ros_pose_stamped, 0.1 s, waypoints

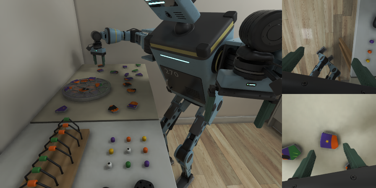R 238 -673 65, -1 0 -100, 47 -88 0, 64. L 392 363 201, 0 0 -100, 61 -79 0, 110. Base. Camera 773 445 439, -58 -66 -48, -76 65 1
right_pose: {position: {x: 0.2380, y: -0.6731, z: 0.0647}, orientation: {x: -0.971, y: -0.240, z: 0.005, w: 0.001}}
right_gripper: {position: 0.0641}
left_pose: {position: {x: 0.3918, y: 0.3630, z: 0.2013}, orientation: {x: 0.947, y: 0.320, z: -0.002, w: 0.000}}
left_gripper: {position: 0.1100}
base: {forward: 0.0000, left: 0.0000, turn_left: 0.000}

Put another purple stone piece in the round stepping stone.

right_pose: {position: {x: 0.2358, y: -0.6727, z: 0.0246}, orientation: {x: -0.972, y: -0.234, z: 0.006, w: -0.004}}
left_pose: {position: {x: 0.3925, y: 0.3628, z: 0.2014}, orientation: {x: 0.947, y: 0.321, z: -0.001, w: -0.003}}
base: {forward: -0.0006, left: 0.0003, turn_left: 0.000}
